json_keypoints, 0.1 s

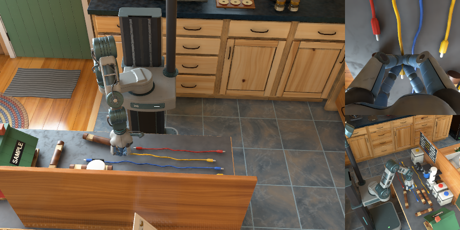R 435 -61 45, 0 0 -100, 67 -74 0, 5, tips 0 -8 157, 10 0 157, 0 15 155, -15 0 155. Base. Camera 1458 169 1401, -68 0 -73, -1 100 1
{"arm": {"points": [435.1, -61.2, 164.8, 426.9, -51.5, 44.8, 443.3, -69.7, 44.7], "thumb": [0.0, -8.3, 157.2], "index": [9.8, 0.0, 157.3], "middle": [0.0, 15.2, 155.4], "ring": [-15.2, 0.0, 155.2]}, "base": [0.0, 0.0, 0.000]}

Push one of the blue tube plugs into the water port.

{"arm": {"points": [436.7, -26.7, 155.0, 429.2, -18.9, 35.0, 442.7, -33.6, 34.9], "thumb": [0.0, 21.6, 134.8], "index": [-30.4, 0.0, 121.9], "middle": [0.0, -21.7, 125.4], "ring": [21.0, 0.0, 126.8]}}
